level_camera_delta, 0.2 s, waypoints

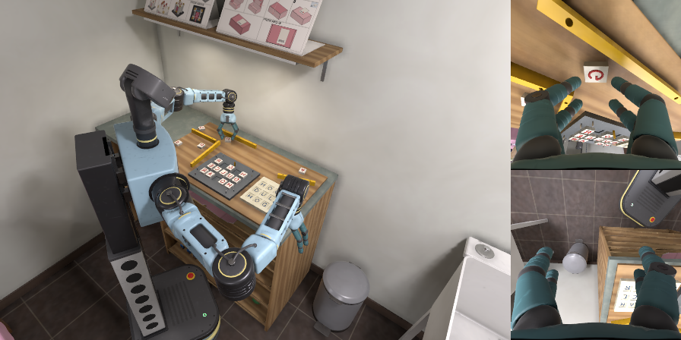R 143 804 630, 0 100 0, -83 0 55, 112, tips 19 -66 131, 19 66 131, -19 66 131, -19 -66 131. L -106 914 1385, -1 95 -30, 100 0 -5, 39, tips 19 28 131, 19 -27 131, -19 -28 131, -19 28 131. Base. Camera 967, 3 64 77, 100 -5 0

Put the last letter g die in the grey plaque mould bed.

R500500500t500500500i500500500m500500500r500500500 L499515500500500500501t500500500i500500500m500500500r500500500 B500500500
